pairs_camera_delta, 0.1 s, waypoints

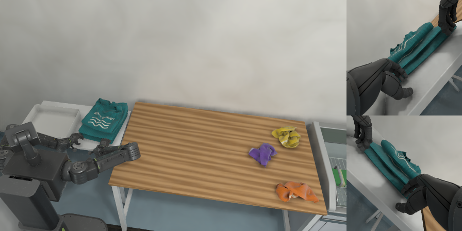R -486 215 2038, -3 37 93, 3 -93 38, 25, tips 13 21 104, 18 59 105, 4 59 105, -11 60 102, -23 61 92. L -666 183 2061, 10 39 91, -35 88 -34, 26, tips 13 -20 104, 18 -59 105, 4 -59 105, -10 -60 102, -23 -61 92. Base. Camera 1651, 3 -69 -72

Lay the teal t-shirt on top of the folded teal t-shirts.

R: position x=+0 y=-2 z=-3 rotation rx=-0.2 ry=+0.1 rz=+0.4 grip=+10 thumb thumb_x=+0 thumb_y=-10 thumb_z=+0 index index_x=+0 index_y=+6 index_z=+0 middle middle_x=+0 middle_y=+6 middle_z=+0 ring ring_x=+0 ring_y=+6 ring_z=+0 little little_x=+0 little_y=+5 little_z=+0 | L: position x=+0 y=-2 z=-3 grip=+11 thumb thumb_x=+0 thumb_y=+11 thumb_z=+0 index index_x=+0 index_y=-7 index_z=+0 middle middle_x=+0 middle_y=-6 middle_z=+0 ring ring_x=+0 ring_y=-6 ring_z=+0 little little_x=+0 little_y=-6 little_z=+0 | base forward=+0 left=+0 turn_left=+0.0
